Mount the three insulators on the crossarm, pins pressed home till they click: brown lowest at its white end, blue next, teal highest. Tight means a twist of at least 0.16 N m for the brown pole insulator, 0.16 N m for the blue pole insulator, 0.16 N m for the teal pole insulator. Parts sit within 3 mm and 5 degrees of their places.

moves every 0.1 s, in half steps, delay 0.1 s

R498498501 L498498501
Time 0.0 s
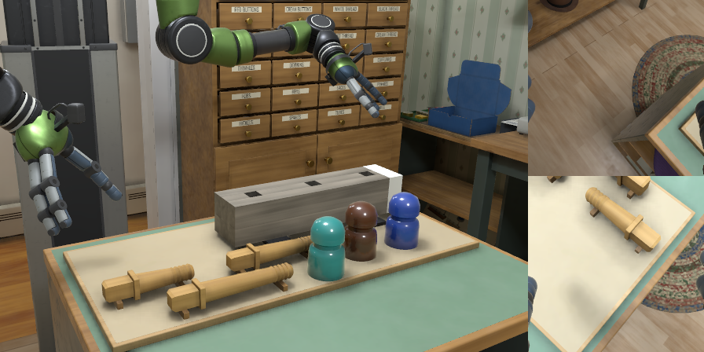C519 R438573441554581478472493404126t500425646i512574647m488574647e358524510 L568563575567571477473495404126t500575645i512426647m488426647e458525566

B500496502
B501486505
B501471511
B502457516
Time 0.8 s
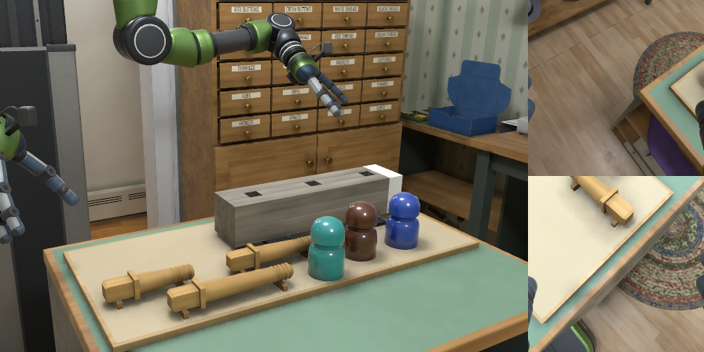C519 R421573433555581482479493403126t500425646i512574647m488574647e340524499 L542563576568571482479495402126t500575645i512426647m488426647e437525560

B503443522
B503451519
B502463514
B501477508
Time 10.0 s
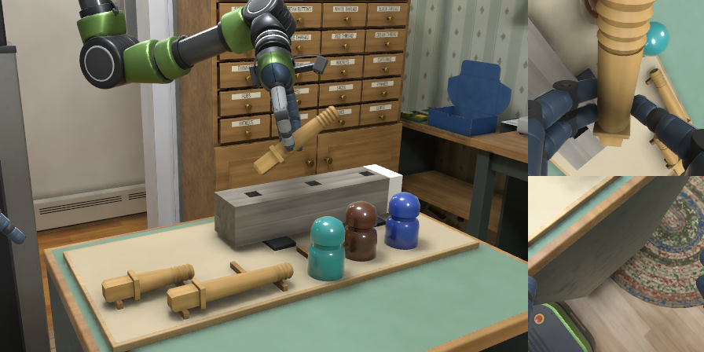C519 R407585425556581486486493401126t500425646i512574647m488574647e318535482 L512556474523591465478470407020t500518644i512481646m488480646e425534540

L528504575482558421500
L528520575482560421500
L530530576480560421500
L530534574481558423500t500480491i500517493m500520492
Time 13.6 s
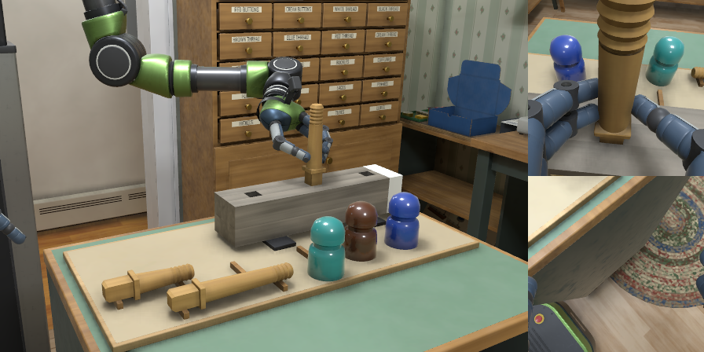C519 R407585425556582486486493401126t500425646i512574647m488574647e318535482 L524569496547544423414502449021t500519644i512482646m488481646e427534548

L498518501
L498518499
L498516499
L498520501
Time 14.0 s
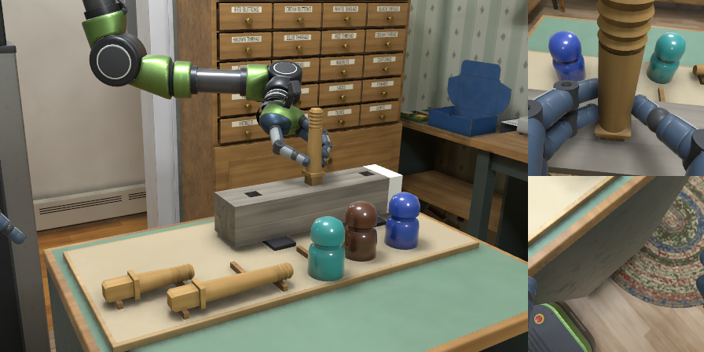C519 R407585425556581486486493401126t500425646i512574647m488574647e318535482 L524571496547544423414502449021t500519644i512482646m488481646e427534548

L498522501
L498526501
L498528499
L498526499
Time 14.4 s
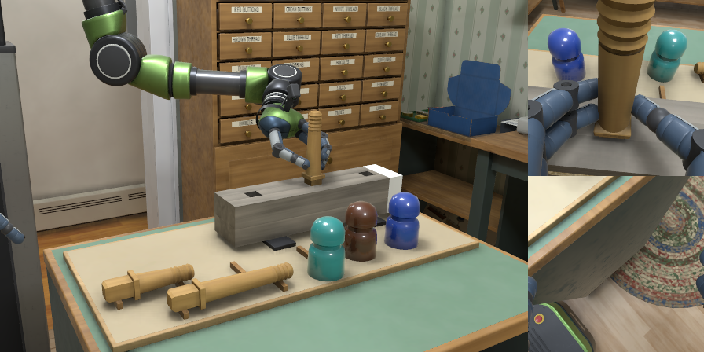C519 R407585425556581486486493401126t500425646i512574647m488574647e318535482 L524572496547543423414502449020t500519644i512482646m488481646e428534548

L498524501
L498524501
L498524501
L498526501
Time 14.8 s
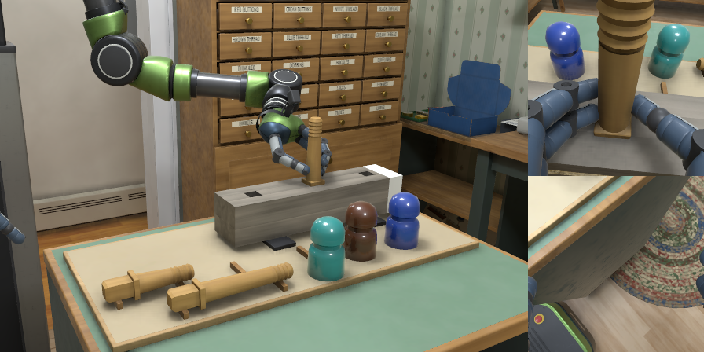C519 R407585425556581486486493401126t500425646i512574647m488574647e318535482 L524575496547543423414502449020t500519644i512482646m488481646e428534548

L498530501t500476489m500519493
L500500500499500502500
L499498502501500502500
hold
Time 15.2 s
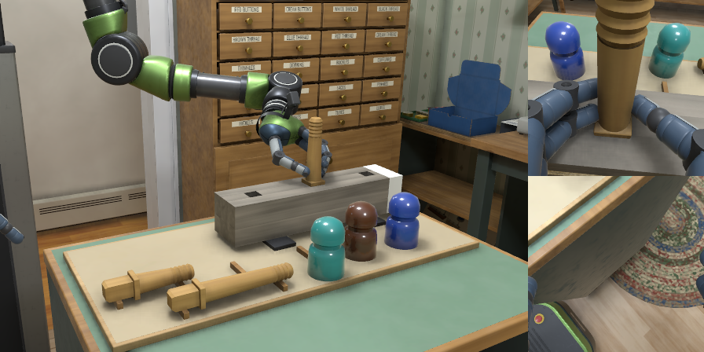C519 R406585425556581486486493401126t500425646i512574647m488574647e318535482 L524575496547543423414503449020t500519644i512482646m488481646e429534548

hold
hold
hold
L498498501t500484494i500512496m500513496
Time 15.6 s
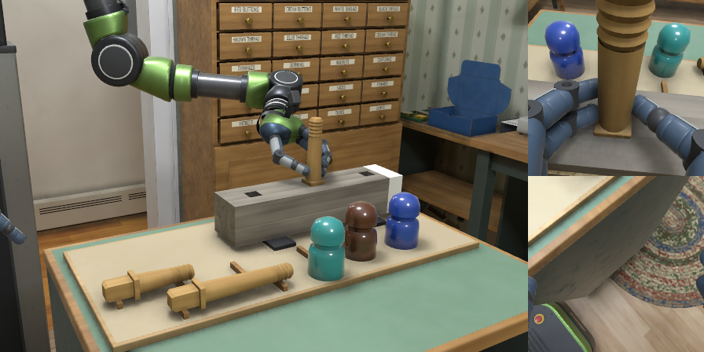C519 R407585425556582486486493401126t500425646i512574647m488574647e318535482 L524575496547544423414502449020t500519644i512482646m488481646e428534548

L498496501t500496499i500503499m500503499
Lt500501500i500499500m500499500
L498494501t500502500i500498500m500498500
L498492501500500500500t500503500i500497500m500497500
L495490503t500505500i500493500m500495500
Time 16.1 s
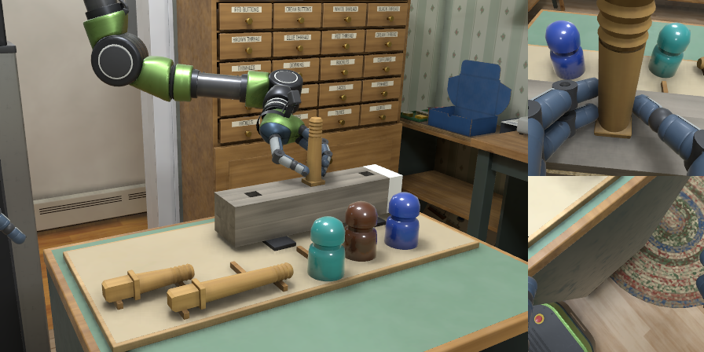C519 R407585425556582486486493401126t500425646i512574647m488574647e318535482 L524575496547544423414502449025t500521645i512480647m488479646e428534548

L487484517t500513500i500488500m500489500
L473474536501498502500t500511501i500489500
L446458549503492511500
L416444550506484523500
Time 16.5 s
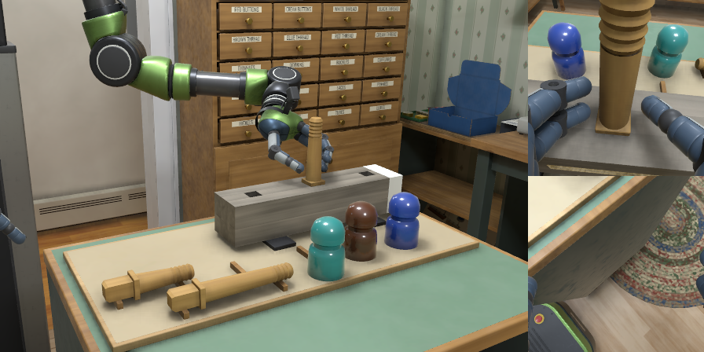C519 R407585425556582486486493401126t500425646i512574647m488574647e318535482 L523573498547544423414502449044t500531645i512470647m488470646e426534548

L386434526511472541500
L368432496514460558500
L376448455518452572500
L398468422518446579500
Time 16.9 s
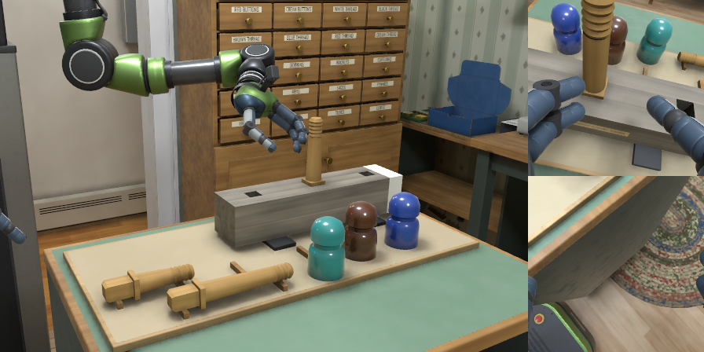C519 R407585425556582486486493401126t500425646i512574647m488574647e318535482 L509565503547556432422491438050t500534646i512467647m488467646e410537548

L428492393519444583500
L451510377519444583500
L468522363519444583500
L481532353519444583500
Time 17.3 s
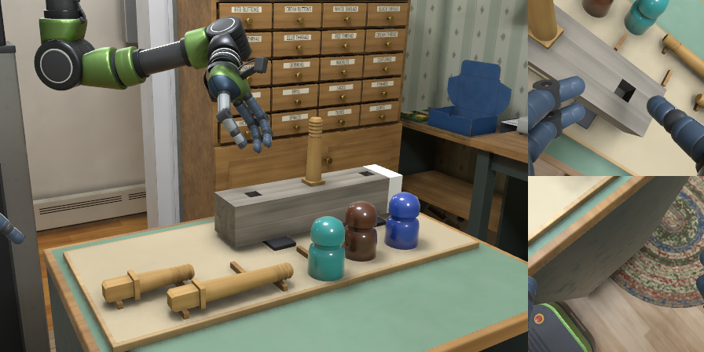C519 R407585425556581486486493401126t500425646i512574647m488574647e318535482 L495563490535581452451472417050t500534646i512467647m488467646e401537549

L491538343519442583500
L497544336519442583500
L500546333519442583500
L502550334520442581500
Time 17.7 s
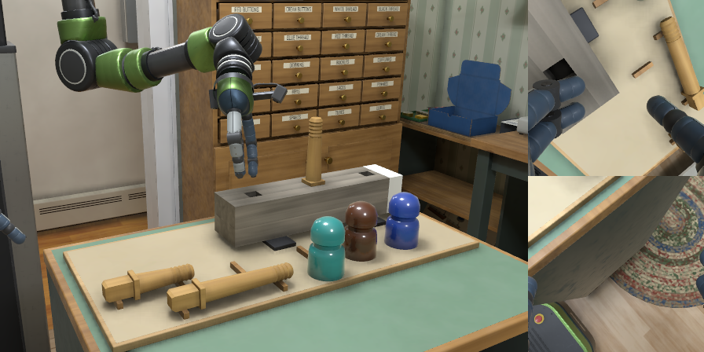C519 R407585425556582486486493401126t500425646i512574647m488574647e318535482 L493569468507595469492469405050t500534646i512467647m488467646e415536542

L504552334520444581500
L506550341520444579500
L505542366517454568500
L503530399514464552500
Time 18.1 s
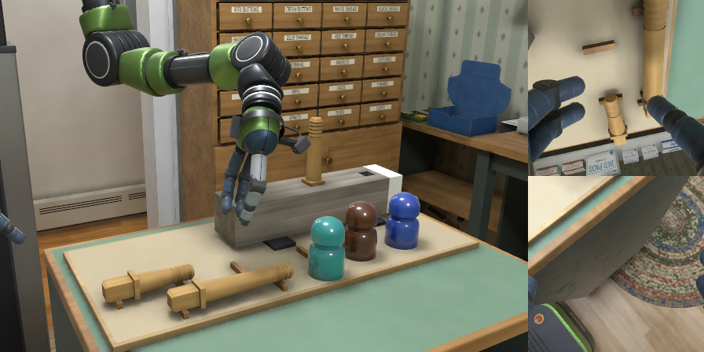C519 R407585425556582486486493401126t500425646i512574647m488574647e318535483 L492577443474593476531485406050t500534646i512467647m488467646e433530526

L499518439507476531500
L498508470
hold
hold
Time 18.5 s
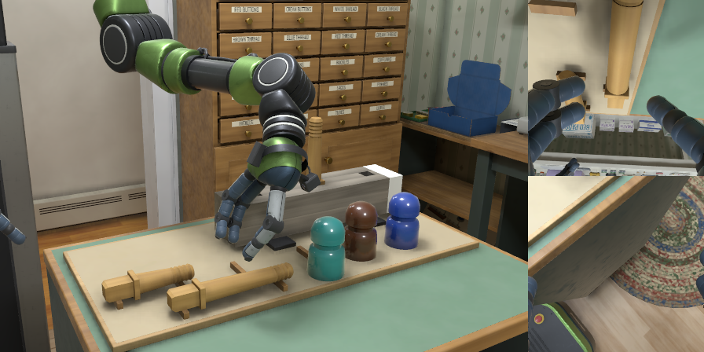C519 R407585425556582486486493401126t500425646i512574647m488574647e318535483 L492581429456587476548500412050t500534646i512467647m488467646e443522515

hold
hold
hold
hold
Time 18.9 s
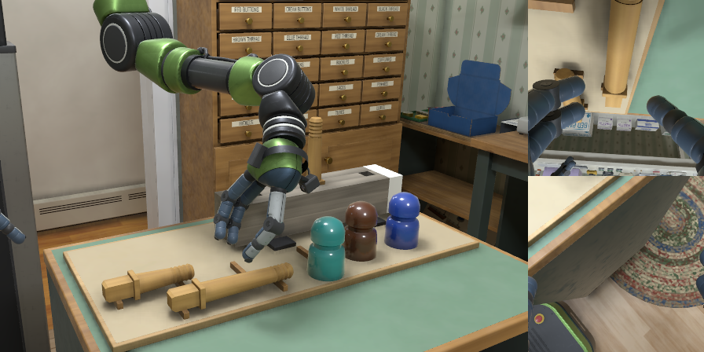C519 R407585425556581486486493401126t500425646i512574647m488574647e318535483 L492581429456587476549500413050t500534646i512467647m488467646e443522515

L488518497t500498500i500501500
L479538492t500492498i500506499m500505499
L472550488500502500500t500496500i500504500m500503501
L473550486t500493499i500505499m500505500
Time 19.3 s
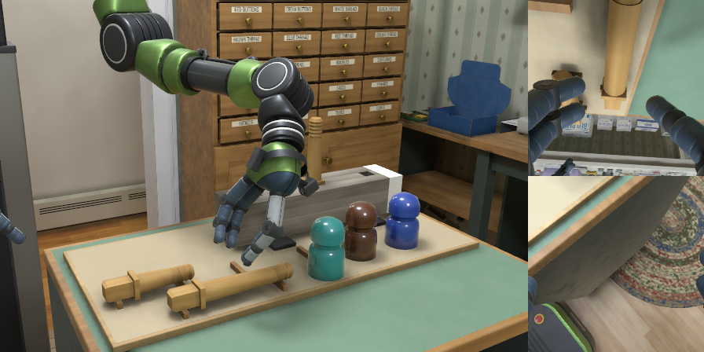C519 R407585425556581486486493401126t500425646i512574647m488574647e318535483 L492583429456587476549500413047t500532646i512468647m488468646e443522514

L475546486t500485496i500512497m500512498
L476544489t500496500i500505500m500506500
L476540489t500492501i500510501m500511501
L478536491t500500503i500507502m500508502
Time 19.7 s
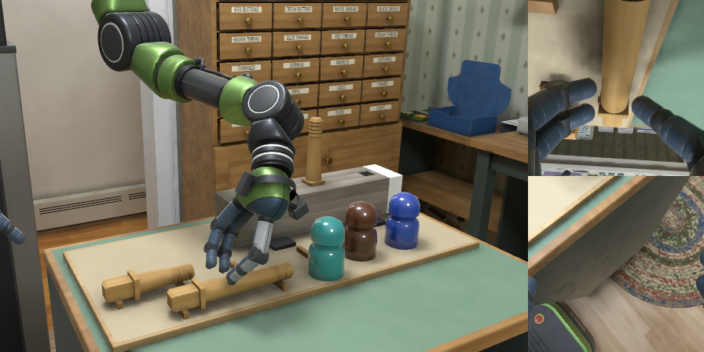C519 R407585425556582486486493401126t500425646i512574647m488574647e318535483 L488591426456587476548500412025t500520643i512478645m488477645e443521513

L483526495t500498501i500503500m500504500
Lt500498499i500502499m500502499
Lt500487495i500509497m500508497
Lt500478490i500516494m500516494
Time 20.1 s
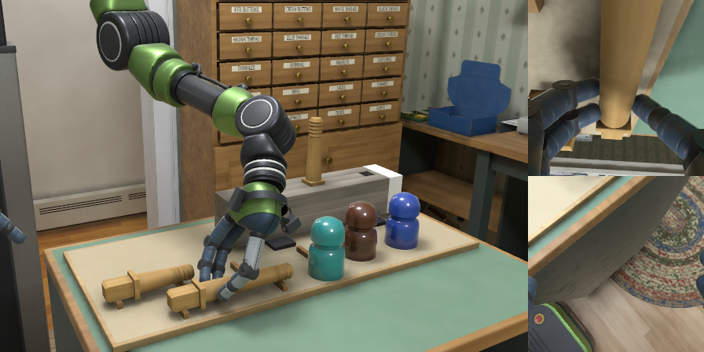C519 R407585425556581486486493401126t500425646i512574647m488574647e318535483 L486596425456587476548500412023t500521646i512480647m488481647e442521512

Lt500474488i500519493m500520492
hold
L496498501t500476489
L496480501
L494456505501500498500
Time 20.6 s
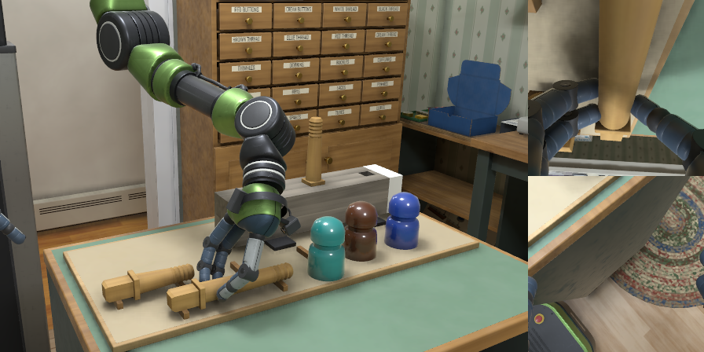C519 R407585425556581486486493401126t500425646i512574647m488574647e318535483 L486596425456587476548500412021t500519644i512481646m488482646e442521511

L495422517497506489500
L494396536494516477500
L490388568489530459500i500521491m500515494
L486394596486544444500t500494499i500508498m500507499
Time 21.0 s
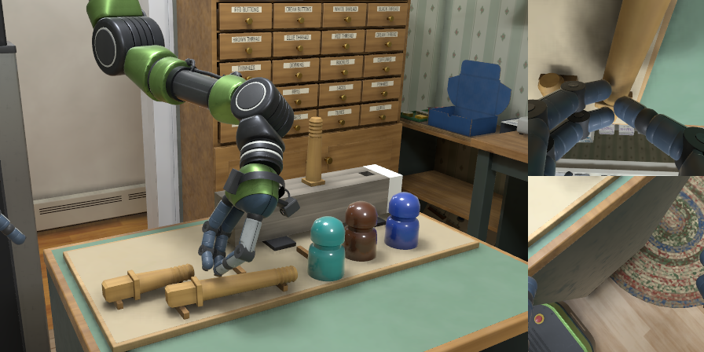C519 R407585425556582486486493401126t500425646i512574647m488574647e318535483 L485587426459588476546497411000t500502637i512493642m488495641e438525515

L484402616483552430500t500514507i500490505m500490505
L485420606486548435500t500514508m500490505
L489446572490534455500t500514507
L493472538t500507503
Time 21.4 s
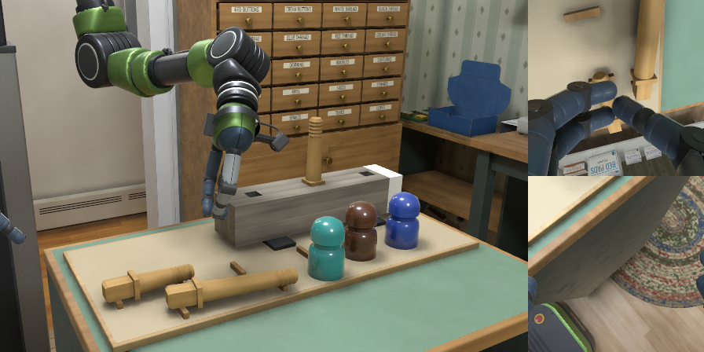C519 R407585425556581486486493401126t500425646i512574647m488574647e318535483 L484572441483595475520479404003t500509642i512489645m488490645e426533529

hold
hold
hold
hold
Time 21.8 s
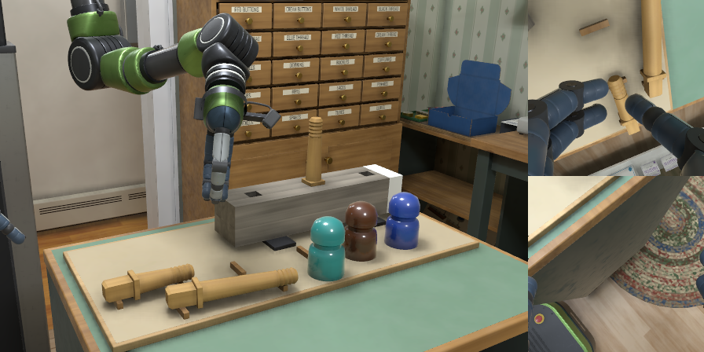C519 R407585425556582486486493401126t500425646i512574647m488574647e318535482 L483569446491596475510475404014t500516645i512485646m488486646e422534533

hold
L519514470507490525500t500506500i500494500m500493500
L542530437515480548500t500514500i500485500m500485500
L559544415519472562500t500517500i500483500m500482500
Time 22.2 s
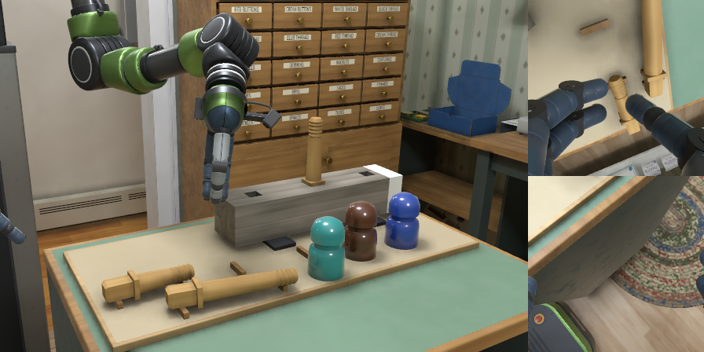C519 R407585425556581486486493401126t500425646i512574647m488574647e318535483 L484569445489596475511476403016t500517645i512484646m488485646e423534532

L559548413520472565500
L554546422518474560500m500493500
L537530446512480543500i500497500
hold
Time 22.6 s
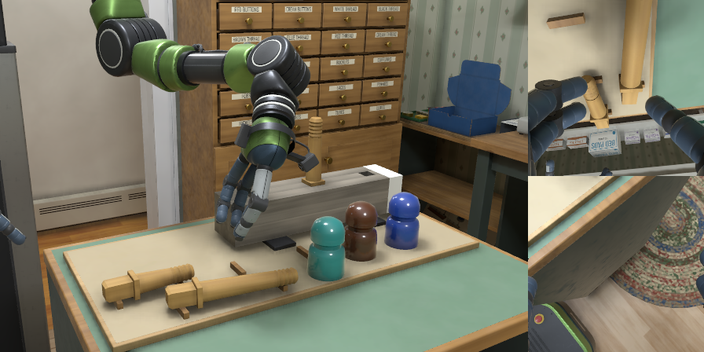C519 R407585425556582486486493401126t500425646i512574647m488574647e318535482 L492577432461590481529493405048t500533645i512468646m488468647e443523516

L503504490503494509500
hold
hold
hold
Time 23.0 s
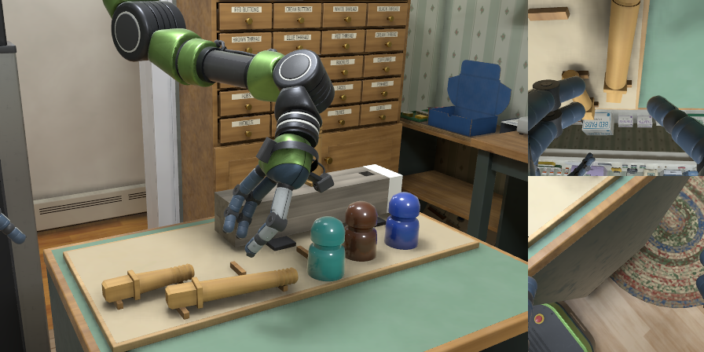C519 R407585425556581486486493401126t500425646i512574647m488574647e318535483 L494579428452586482535500406050t500534645i512467646m488467647e450517510

L487522496t500497500i500503500m500503500
L473542492501500498500i500502500
L464558489t500488498i500509499m500509499
L462560489501500496500t500498500i500501500m500501500
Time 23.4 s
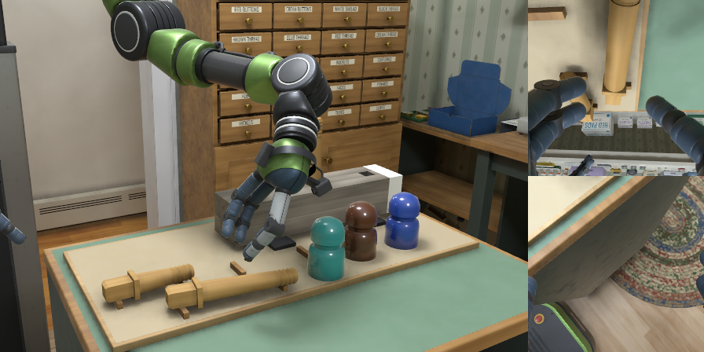C519 R407585425556582486486493401126t500425646i512574647m488574647e318535483 L493581428452586482535500406046t500532645i512469647m488469647e449517510

L465554490t500489497i500509498m500509498
L469550491t500499501i500502501m500502501
L471546491t500490501i500510501m500511501
L473542492t500495502i500507501m500506501
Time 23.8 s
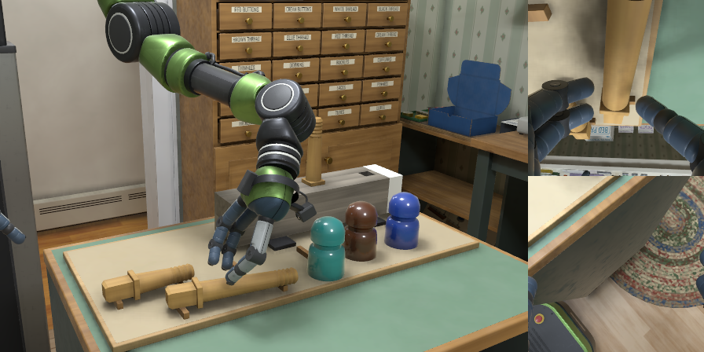C519 R407585425556581486486493401126t500425646i512574647m488574647e318535483 L488590426453587483535500406031t500523644i512475646m488476646e447517509

L480530496t500493498i500506498m500507498
L488516498t500500499i500501500m500504500
Lt500492497i500506498m500505498
Lt500483494i500513496m500512496
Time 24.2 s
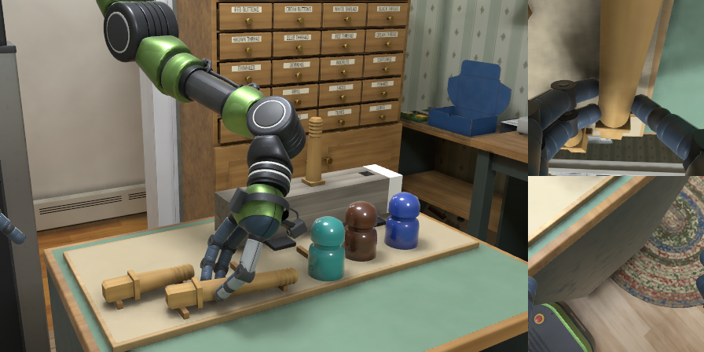C519 R407585425556581486486493401126t500425646i512574647m488574647e318535483 L486595425453587483535500406023t500520645i512480646m488481646e447517507

Lt500474489i500520493m500520493
Lt500474488m500520492
L495500503t500475489
L495482503
L494458505i500520492
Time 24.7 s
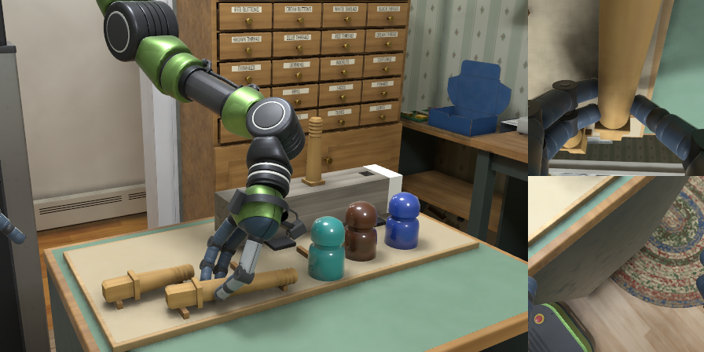C519 R407585425556581486486493401126t500425646i512574647m488574647e318535483 L485596425453587483535500406020t500519644i512481646m488482646e447517507

L494424515497506491500m500521492
L494398534493512481500
L489390566488526463500
L484392595482538447500
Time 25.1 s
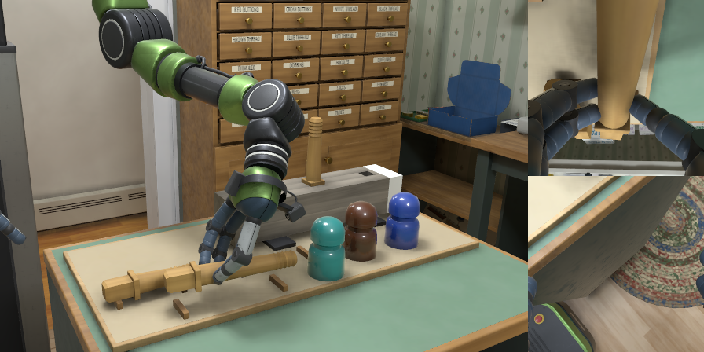C519 R407585425556582486486493401126t500425646i512574647m488574647e318535483 L485588426456588483533498406020t500518644i512481647m488481646e442521512

L482400616478548433500
L482406624476552426500
L486414625477554424500
L491424621477554424500
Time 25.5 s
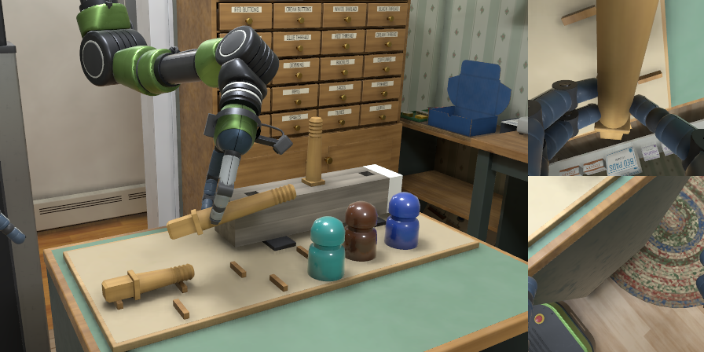C519 R407585425556581486486493401126t500425646i512574647m488574647e318535483 L484572441481596480509481402020t500518644i512481647m488481646e428531527

L498436612477554424500
L504450606477554424500
L513464598475554424500
L521476590475554424500
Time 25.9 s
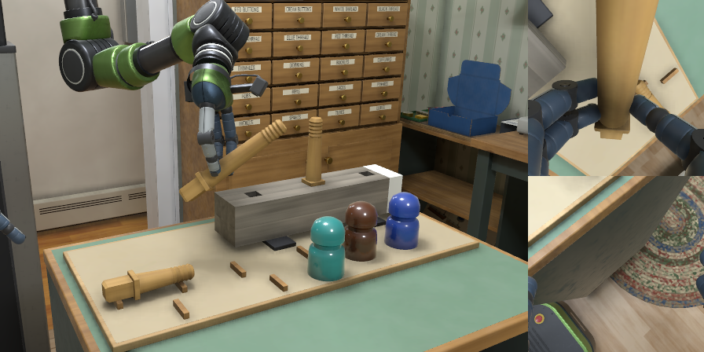C519 R407585425556581486486493401126t500425646i512574647m488574647e318535482 L484562458513594468472473408020t500518644i512481647m488481646e414536541

L528490581475554424500
L534500575477554424500
L539508572477554422500
L541510566477552424500
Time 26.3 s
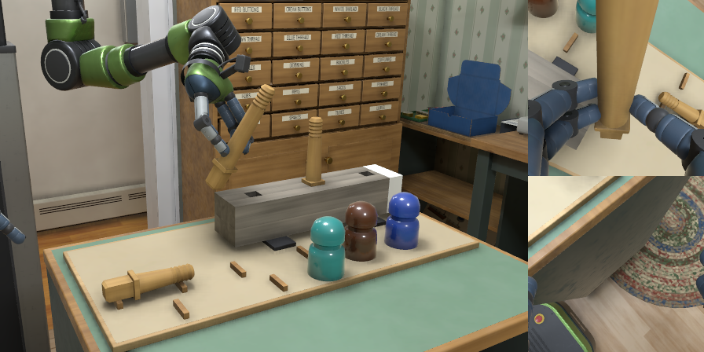C519 R407585425556581486486493401126t500425646i512574647m488574647e318535482 L488559471536578449437480425020t500518644i512481647m488481646e403537549

L535510556480544435500
L525506543483534451500
L515504527490520470500
hold
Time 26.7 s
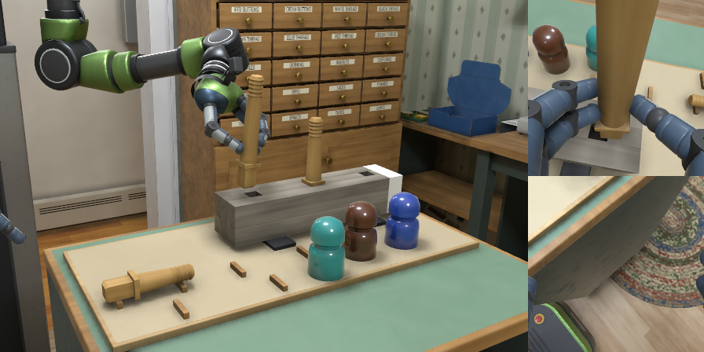C519 R407585425556581486486493401126t500425646i512574647m488574647e318535482 L495560480545557431417498444020t500518644i512481647m488481646e401537549

hold
hold
hold
hold
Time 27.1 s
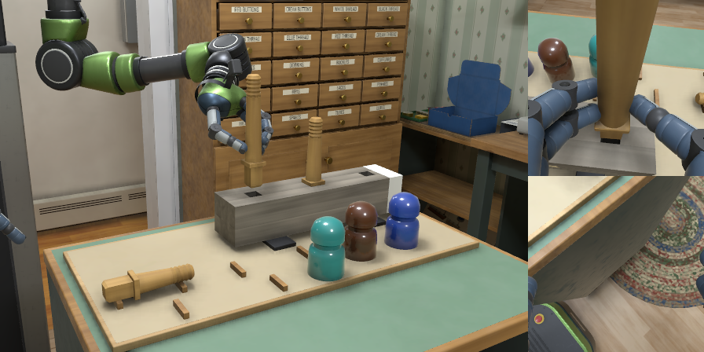C519 R407585425556581486486493401126t500425646i512574647m488574647e318535482 L496561481546552428415503448020t500518644i512481647m488481646e401537549

hold
L498504501498502499500t500477490
L498508501
L499512502498504499500
L499512502
L499512502
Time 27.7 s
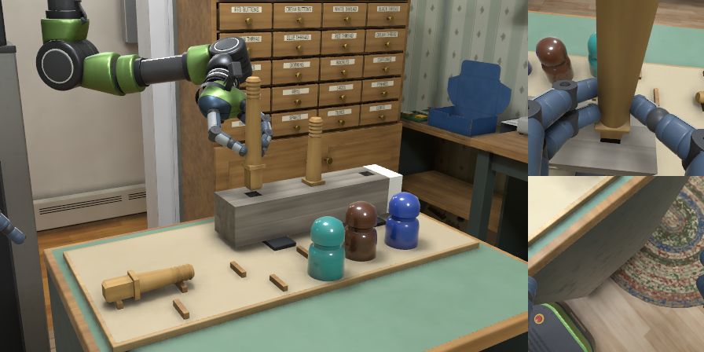C519 R407585425556581486486493401126t500425646i512574647m488574647e318535482 L496562481545552427414502449020t500518644i512481647m488481646e401537549

L499510502498502499500
L499510502
L498512501
L498512501
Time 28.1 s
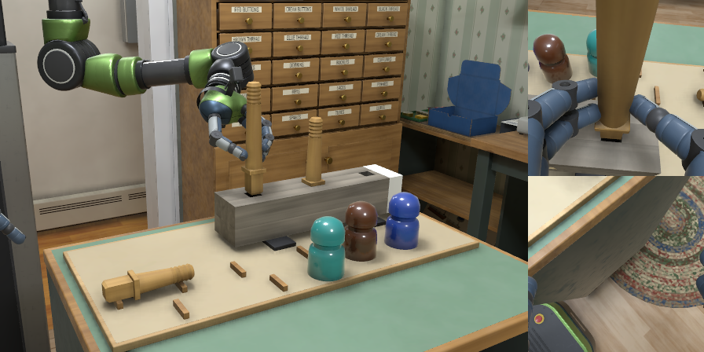C519 R407585425556582486486493401126t500425646i512574647m488574647e318535482 L496564481544551426413502450020t500518644i512481647m488481646e402537548

L498512501
L498512501
L498510501
hold
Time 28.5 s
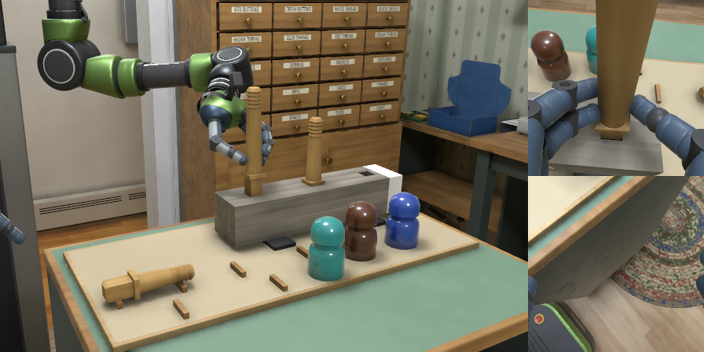C519 R407585425556581486486493401126t500425646i512574647m488574647e318535482 L496566481544551426413502450020t500518644i512481647m488481646e402537548

hold
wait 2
L498500501
L498504501i500521491
L498510501
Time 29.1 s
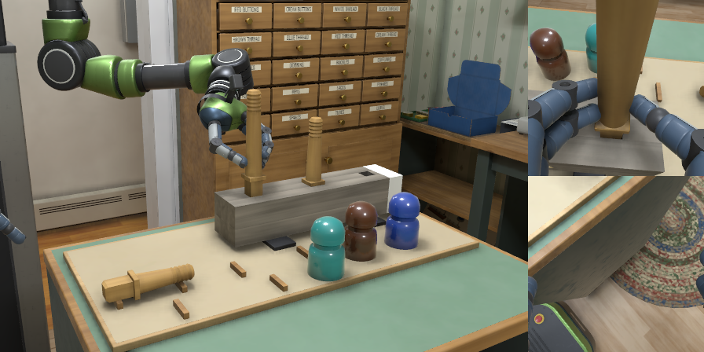C519 R407585425556581486486493401126t500425646i512574647m488574647e318535482 L496567481544551426413502450020t500518644i512481647m488481646e402537548

L498512501
L498514501
L498516501
L499518502
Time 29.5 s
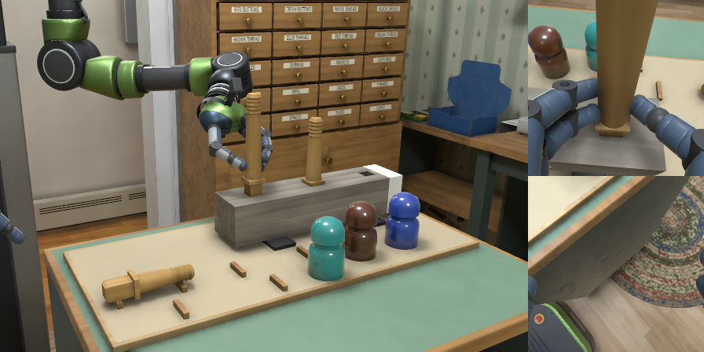C519 R407585425556581486486493401126t500425646i512574647m488574647e318535482 L496569481544551426413502450020t500518644i512481646m488482646e402537548

L499518502
L499518502
L499518502
L498522501
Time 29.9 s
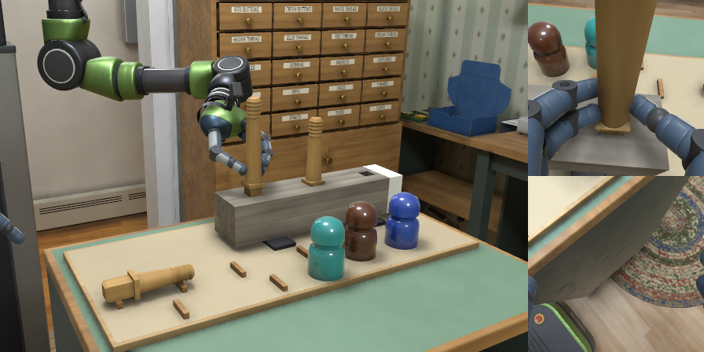C519 R407585425556581486486493401126t500425646i512574647m488574647e318535482 L496570481544550426413502450020t500518644i512481646m488482646e402537548

L500524500501500502500
L500528500
L500526500
L499526502
